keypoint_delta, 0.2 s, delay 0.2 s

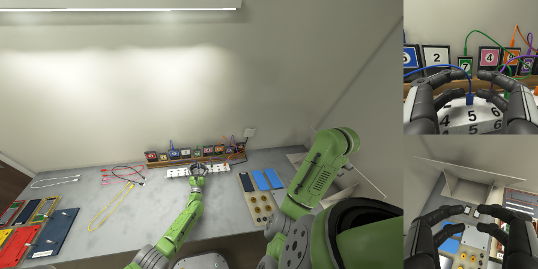R 531 478 328, 59 77 25, 40 0 -92, 20, tips 19 -18 131, 18 18 131, -18 18 130, -18 -18 131. L -20 726 484, 6 -8 99, 100 0 -6, 18, tips 18 17 131, 18 -17 131, -18 -17 130, -18 17 131. Base. Camera 808, 0 69 72, 100 0 0

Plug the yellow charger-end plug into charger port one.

R500500500498500504502500496t500499500i500501500m500499499r500501500 L503491453492497501483503498i500499500m500500500r500500500 B500500500
